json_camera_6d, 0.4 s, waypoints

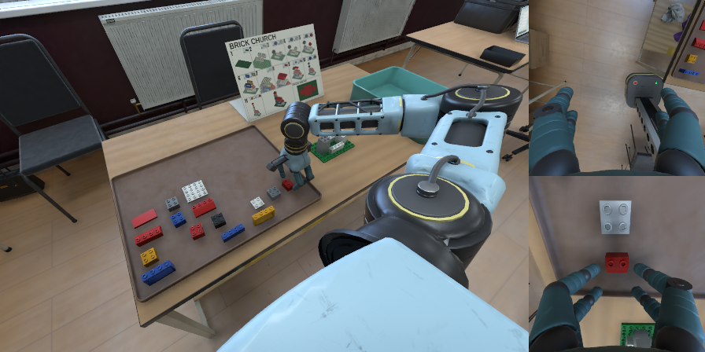R 92 6 675, 7 60 79, -57 -63 53, 43, tips 19 -30 131, 19 30 131, -19 29 131, -19 -29 131. L -483 205 143, 0 64 77, 72 -53 45, 112, tips 19 66 131, 19 -66 131, -19 -66 131, -19 66 131. Head -44 50. Camera 556, 0 -64 -77
{"right": {"position": [0.092, 0.006, 0.675], "rotation": [-0.816, 0.493, -0.300, -0.573, -0.627, 0.528], "gripper": 0.043, "thumb": [0.019, -0.030, 0.131], "index": [0.019, 0.030, 0.131], "middle": [-0.019, 0.029, 0.131], "ring": [-0.019, -0.029, 0.131]}, "left": {"position": [-0.483, 0.205, 0.143], "rotation": [-0.696, -0.550, 0.462, 0.718, -0.533, 0.447], "gripper": 0.112, "thumb": [0.019, 0.066, 0.131], "index": [0.019, -0.066, 0.131], "middle": [-0.019, -0.066, 0.131], "ring": [-0.019, 0.066, 0.131]}, "head": [-0.769, 0.873]}

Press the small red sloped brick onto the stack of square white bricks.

{"right": {"position": [0.092, 0.013, 0.683], "rotation": [-0.817, 0.493, -0.300, -0.573, -0.628, 0.527], "gripper": 0.044, "thumb": [0.019, -0.030, 0.131], "index": [0.019, 0.030, 0.131], "middle": [-0.019, 0.029, 0.131], "ring": [-0.019, -0.029, 0.131]}, "left": {"position": [-0.483, 0.205, 0.143], "rotation": [-0.696, -0.550, 0.462, 0.718, -0.534, 0.446], "gripper": 0.112, "thumb": [0.019, 0.066, 0.131], "index": [0.019, -0.066, 0.131], "middle": [-0.019, -0.066, 0.131], "ring": [-0.019, 0.066, 0.131]}, "head": [-0.768, 0.873]}
